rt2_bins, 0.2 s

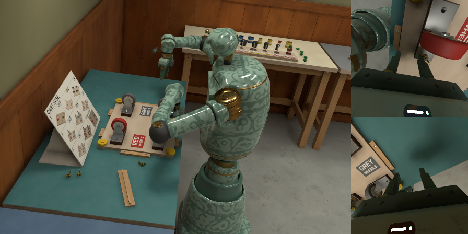R 392 -348 157, 1 0 -100, -30 -96 -1, 52. L 315 72 70, 0 -1 -100, 100 0 0, 45. Base. Camera 306 1670 1073, -1 -86 -50, -99 -6 12

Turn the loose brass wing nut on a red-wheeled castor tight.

0 128 128 128 128 128 128 135 133 140 128 128 128 128 151 128 128 128
